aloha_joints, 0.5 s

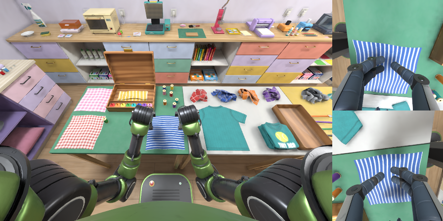R joints -24 1 135 -17 -98 -162, 437 -99 901, 0 1 -100, -100 4 0, 13, tips 0 -16 146, 12 15 147, -12 15 146. L joints -24 1 135 -16 -98 -163, 435 94 903, 0 0 -100, 100 2 0, 13, tips 0 16 145, 12 -14 147, -12 -14 146. Torso joints 538. Base. Head 0 55. Camera 104 -7 1533, 57 0 -82, 0 -100 0
[-0.414, 0.017, 2.359, -0.277, -1.718, -2.843, 0.10, 0.000, 0.016, 0.145, 0.012, -0.014, 0.147, -0.012, -0.014, 0.146, -0.424, 0.022, 2.349, -0.291, -1.717, -2.821, 0.11, 0.000, -0.016, 0.146, 0.012, 0.015, 0.147, -0.012, 0.015, 0.146, 0.538, 0.000, 0.000, 0.000, -0.002, 0.961]

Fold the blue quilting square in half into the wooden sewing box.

[-0.417, 0.019, 2.358, -0.278, -1.718, -2.842, 0.10, 0.000, 0.016, 0.145, 0.012, -0.015, 0.147, -0.012, -0.014, 0.146, -0.422, 0.021, 2.351, -0.290, -1.717, -2.823, 0.11, 0.000, -0.016, 0.146, 0.012, 0.015, 0.147, -0.012, 0.015, 0.146, 0.538, 0.000, 0.002, 0.000, -0.002, 0.960]
